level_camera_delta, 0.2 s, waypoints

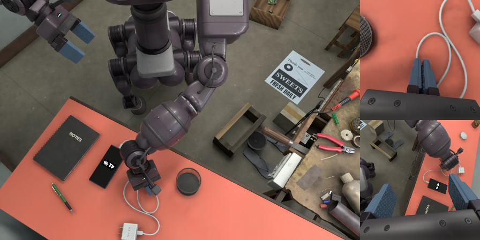R -263 574 444, 66 68 -31, -2 -41 -91, 94. L -105 925 112, 23 84 -50, -90 -1 -44, 2. Camera 951, 0 93 37, 100 0 0

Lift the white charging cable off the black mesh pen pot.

R500500500 L500500500500500500520
